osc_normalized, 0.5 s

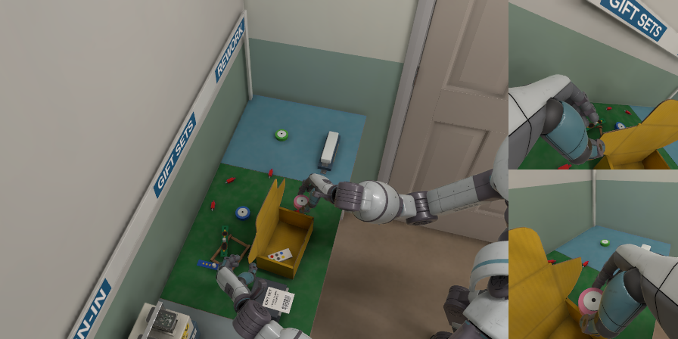R 740 2 160, 46 24 -86, 45 -89 -1, 32, tips 21 22 153, 22 92 155, 9 56 78. L 811 322 189, 5 -83 -56, -100 -5 -2, 34, tips 22 -31 153, 30 -85 155, 6 -85 154. Camera 378 973 1686, 30 -53 -79, -90 -43 -5

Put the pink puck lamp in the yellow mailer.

[0.172, 0.501, -0.131, 0.013, -0.025, -0.065, 0.72, 0.000, 0.000, 0.000, 0.000, 0.000, 0.000, 0.000, 0.000, 0.000, -0.001, 0.001, 0.000, 0.000, 0.000, 0.000, 0.42, 0.000, 0.000, 0.000, 0.000, 0.000, 0.000, 0.000, 0.000, 0.000]
